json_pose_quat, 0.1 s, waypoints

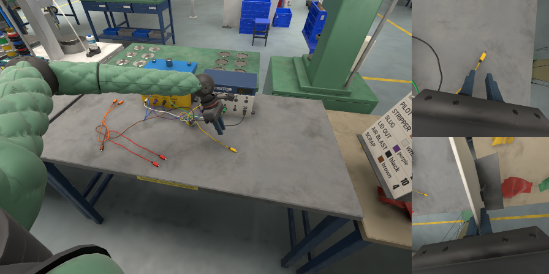R 774 -479 379, -3 20 -98, 13 -97 -20, 4. L 736 167 106, -4 -40 -91, -100 1 4, 25. Base. Head 19 45. Camera 142 24 669, 67 24 -71, 33 -94 0
{"right": {"position": [0.774, -0.479, 0.379], "rotation": [0.103, -0.993, -0.066, 0.009], "gripper": 0.004}, "left": {"position": [0.736, 0.167, 0.106], "rotation": [0.160, 0.692, -0.691, 0.131], "gripper": 0.025}, "base": [0.000, 0.000, 0.000], "head": [0.340, 0.777]}

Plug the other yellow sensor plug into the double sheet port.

{"right": {"position": [0.775, -0.479, 0.382], "rotation": [0.102, -0.992, -0.069, 0.008], "gripper": 0.000}, "left": {"position": [0.725, 0.119, 0.055], "rotation": [0.202, 0.597, -0.762, 0.151]}, "head": [0.330, 0.777]}
